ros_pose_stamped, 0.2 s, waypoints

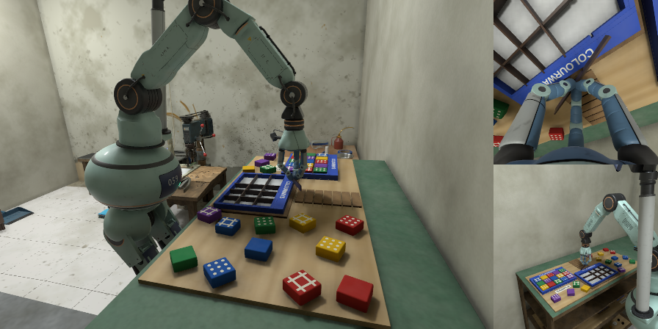R 508 -16 69, 0 0 -100, 92 40 0, 0, tips 0 -9 146, 5 4 146, -5 4 145. Base. Camera 597 -852 366, -27 92 -29, 96 26 -5
pose: {position: {x: 0.5078, y: -0.0160, z: 0.0694}, orientation: {x: -0.549, y: -0.836, z: 0.003, w: 0.000}}
gripper: {position: 0.0000}
thumb: {thumb_x: 0.0000, thumb_y: -0.0085, thumb_z: 0.1459}
index: {index_x: 0.0049, index_y: 0.0044, index_z: 0.1455}
middle: {middle_x: -0.0051, middle_y: 0.0043, middle_z: 0.1452}
base: {forward: 0.0000, left: 0.0000, turn_left: 0.000}

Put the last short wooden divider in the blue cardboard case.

pose: {position: {x: 0.4796, y: 0.0001, z: 0.0700}, orientation: {x: -0.431, y: -0.902, z: 0.004, w: 0.001}}
gripper: {position: 0.0293}
thumb: {thumb_x: 0.0000, thumb_y: 0.0169, thumb_z: 0.1289}
index: {index_x: -0.0225, index_y: -0.0133, index_z: 0.1201}
middle: {middle_x: 0.0228, middle_y: -0.0128, middle_z: 0.1200}
base: {forward: -0.0003, left: 0.0004, turn_left: 0.000}
